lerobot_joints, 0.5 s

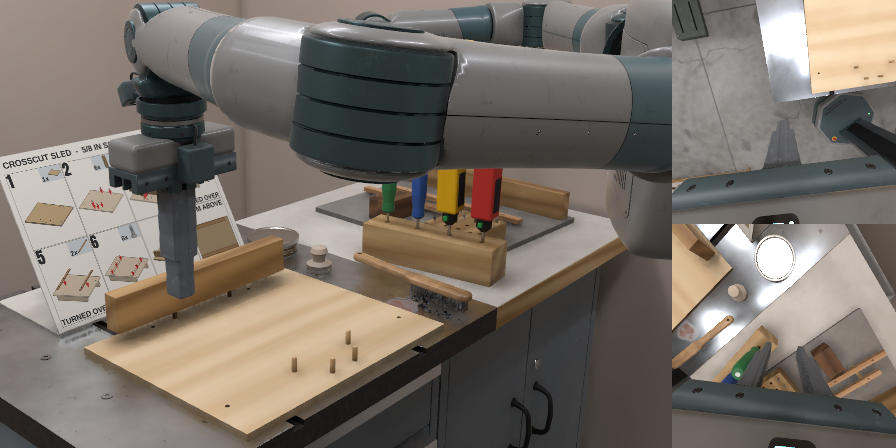R joints 87 79 -89 98 -91 87 9, 518 -579 174, 0 0 -100, 17 -99 0, 46. L joints 101 47 -97 100 -82 90 21, 614 283 258, 0 0 -100, -53 -85 0, 0. Torso joints 810. Base. Camera 314 1114 624, 15 -93 -32, -99 -16 1
{"right_j1.pos": 86.7, "right_j2.pos": 79.1, "right_j3.pos": -89.1, "right_j4.pos": 97.5, "right_j5.pos": -90.9, "right_j6.pos": 87.3, "right_j7.pos": 8.7, "right_grip.pos": 36, "left_j1.pos": 101.5, "left_j2.pos": 47.2, "left_j3.pos": -96.9, "left_j4.pos": 100.4, "left_j5.pos": -82.4, "left_j6.pos": 90.0, "left_j7.pos": 20.6, "left_grip.pos": 0, "t1.pos": 809.8, "forward.pos": 0.0, "left.pos": 0.0, "turn_left.pos": 0.0}

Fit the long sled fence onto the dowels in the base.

{"right_j1.pos": 85.1, "right_j2.pos": 90.6, "right_j3.pos": -86.2, "right_j4.pos": 87.9, "right_j5.pos": -89.7, "right_j6.pos": 88.8, "right_j7.pos": 5.0, "right_grip.pos": 36, "left_j1.pos": 101.5, "left_j2.pos": 47.2, "left_j3.pos": -97.0, "left_j4.pos": 100.3, "left_j5.pos": -82.4, "left_j6.pos": 90.0, "left_j7.pos": 20.6, "left_grip.pos": 0, "t1.pos": 809.7, "forward.pos": 0.0, "left.pos": 0.0, "turn_left.pos": 0.0}
